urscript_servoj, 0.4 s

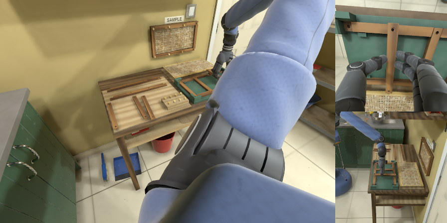R joints 19 125 -72 84 -43 37 19, 188 -1071 76, 0 0 -100, 60 80 0, 19, tips 0 -21 176, 15 20 177, -15 20 177. Torso joints 560. Base. Head -63 42. Camera 89 -85 582, 34 -66 -67, -89 -45 0
servoj([0.3278, 2.1779, -1.2485, 1.4672, -0.7572, 0.6396, 0.3366])
rq_move(224)
set_thumb([0.000, -0.021, 0.176])
set_index([0.015, 0.020, 0.177])
set_middle([-0.015, 0.020, 0.177])
set_torso([0.560])
set_base([0.000, 0.000, 0.0000])
set_head([-1.0985, 0.7293])

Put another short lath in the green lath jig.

servoj([0.3405, 2.1659, -1.2631, 1.4668, -0.7464, 0.6332, 0.3389])
rq_move(248)
set_thumb([0.000, -0.008, 0.170])
set_index([0.015, 0.011, 0.174])
set_middle([-0.015, 0.010, 0.174])
set_base([0.000, 0.000, 0.0001])
